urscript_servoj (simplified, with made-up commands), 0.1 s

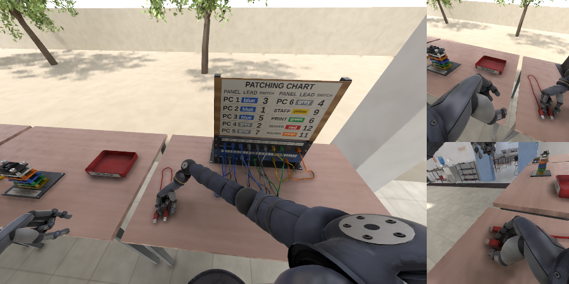R joints 38 2 -41 52 82 -80 -35, 452 66 814, -66 23 -72, 33 94 0, 17, tips 16 25 124, 15 70 125, 6 43 74, -10 40 66, -21 39 60. L joints -16 47 24 119 76 -63 27, 443 333 993, 9 -63 -77, -99 -14 0, 18, tips 15 -24 124, 15 -70 125, 6 -43 74, -10 -40 66, -22 -39 60. Torso joints 753. Base. Head -22 42. Camera 128 -31 1471, 69 -28 -67, -37 -93 0
right: servoj([0.6689, 0.0416, -0.7216, 0.9021, 1.4271, -1.3999, -0.6091])
right: rq_move(210)
right: set_thumb([0.016, 0.025, 0.124])
right: set_index([0.015, 0.070, 0.125])
right: set_middle([0.006, 0.043, 0.074])
right: set_ring([-0.010, 0.040, 0.066])
right: set_little([-0.021, 0.039, 0.060])
left: servoj([-0.2867, 0.8180, 0.4221, 2.0793, 1.3240, -1.0926, 0.4764])
left: rq_move(208)
left: set_thumb([0.015, -0.024, 0.124])
left: set_index([0.015, -0.070, 0.125])
left: set_middle([0.006, -0.043, 0.074])
left: set_ring([-0.010, -0.040, 0.066])
left: set_little([-0.022, -0.039, 0.060])
set_torso([0.753])
set_base([0.000, 0.000, 0.0000])
set_head([-0.3837, 0.7317])

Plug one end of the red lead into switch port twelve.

right: servoj([0.6682, 0.0419, -0.7215, 0.9011, 1.4266, -1.3997, -0.6101])
right: rq_move(229)
right: set_thumb([0.015, 0.029, 0.124])
right: set_index([0.015, 0.065, 0.125])
right: set_middle([0.006, 0.044, 0.074])
left: servoj([-0.2859, 0.8184, 0.4214, 2.0793, 1.3237, -1.0927, 0.4772])
left: set_thumb([0.015, -0.024, 0.125])
left: set_index([0.015, -0.069, 0.125])
left: set_little([-0.022, -0.040, 0.059])
set_base([0.000, 0.000, 0.0002])
set_head([-0.3813, 0.7317])
